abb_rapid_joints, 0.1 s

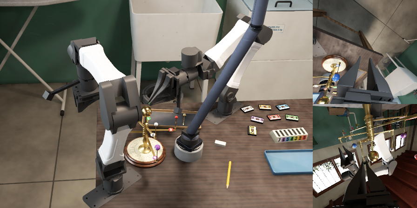R joints 76 -26 152 -34 80 -2, 126 72 190, 8 100 -4, -100 8 -2, 6. L joints 17 -21 109 79 83 -93, 282 257 177, 17 -17 -97, 91 -34 22, 24. Camera -591 815 946, 55 -59 -59, -71 -70 4
T_ROB_R: MoveAbsJ [75.9,-26.1,152.5,-33.7,80.4,-1.6], vmax, fine, tool0;
T_ROB_R: g_MoveTo 6.4;
T_ROB_L: MoveAbsJ [17.0,-21.0,109.2,79.2,83.4,-93.5], vmax, fine, tool0;
T_ROB_L: g_MoveTo 23.6;

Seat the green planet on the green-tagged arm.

T_ROB_R: g_MoveTo 20.4;
